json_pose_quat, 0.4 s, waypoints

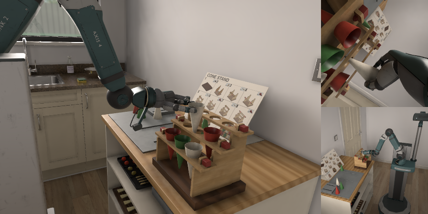R -39 -564 253, -69 -71 -14, 72 -69 0, 29, tips 15 16 125, 15 76 125, 7 44 71. Base. Camera -593 -130 473, 83 -47 -31, -48 -88 4
{"arm": {"position": [-0.039, -0.564, 0.253], "rotation": [0.258, 0.694, 0.294, -0.605], "gripper": 0.029, "thumb": [0.015, 0.016, 0.125], "index": [0.015, 0.076, 0.125], "middle": [0.007, 0.044, 0.071]}, "base": [0.000, 0.000, 0.000]}

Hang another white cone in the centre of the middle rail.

{"arm": {"position": [-0.045, -0.572, 0.222], "rotation": [0.256, 0.694, 0.289, -0.607], "gripper": 0.025, "thumb": [0.015, 0.019, 0.124], "index": [0.015, 0.074, 0.125], "middle": [0.007, 0.043, 0.072]}}
